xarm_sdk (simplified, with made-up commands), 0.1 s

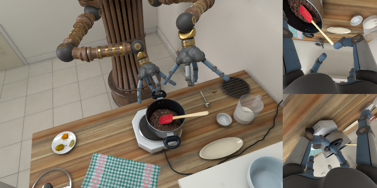R 794 -22 148, 69 14 -71, 69 14 71, 7, tips 0 -13 163, 123 0 174, 0 13 163, -116 0 177. L 942 111 321, 56 -3 -83, -63 64 -44, 40, tips 0 29 162, 146 0 158, 0 -30 163, -146 0 158. Camera 1453 -260 1004, -62 13 -78, 30 95 -8
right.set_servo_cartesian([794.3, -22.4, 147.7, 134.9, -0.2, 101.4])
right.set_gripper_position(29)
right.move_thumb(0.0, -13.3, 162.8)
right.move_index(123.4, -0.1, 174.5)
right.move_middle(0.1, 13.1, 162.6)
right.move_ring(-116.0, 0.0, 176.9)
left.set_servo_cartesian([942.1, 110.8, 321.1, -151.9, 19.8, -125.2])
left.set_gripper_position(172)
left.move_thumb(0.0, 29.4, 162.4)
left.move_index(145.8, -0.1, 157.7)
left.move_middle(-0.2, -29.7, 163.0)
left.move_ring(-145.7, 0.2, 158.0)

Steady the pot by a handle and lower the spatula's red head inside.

right.set_servo_cartesian([794.3, -22.3, 148.3, 135.0, -0.2, 101.4])
right.set_gripper_position(0)
right.move_thumb(0.0, -4.3, 155.9)
right.move_index(129.3, 0.0, 170.4)
right.move_middle(0.2, 2.0, 154.5)
right.move_ring(-116.7, 0.0, 177.0)
left.set_servo_cartesian([933.7, 131.1, 328.0, -152.2, 19.5, -125.3])
left.move_index(145.7, -0.2, 157.8)
left.move_middle(-0.2, -29.9, 162.9)
left.move_ring(-145.6, 0.2, 158.1)
